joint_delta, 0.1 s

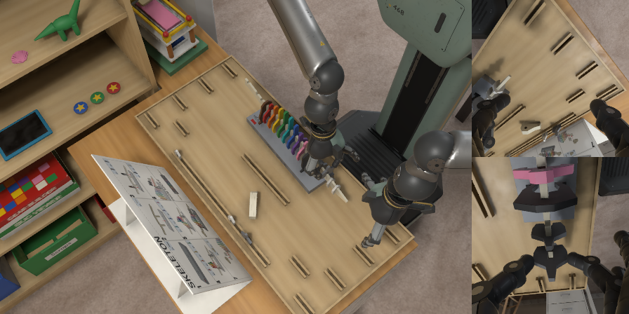R joints 107 5 -110 95 -57 15 5, 488 101 126, -1 23 -97, -100 4 2, 36, tips 0 -28 144, 23 78 145, 0 27 146, -23 80 144. L joints 124 53 -120 109 -71 18 5, 534 279 202, 11 -14 -98, 76 65 0, 93, tips 0 56 145, 23 -102 129, 0 -54 147, -23 -102 129. Torso joints 683. Base. Camera 971 438 1258, -25 -40 -88, -79 61 -5

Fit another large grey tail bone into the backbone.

R495500497501502494500485t500512497i500500500m500482495r500500500 L500500500500500500500501t500500500i500500501m500500500r500500500 B500500500
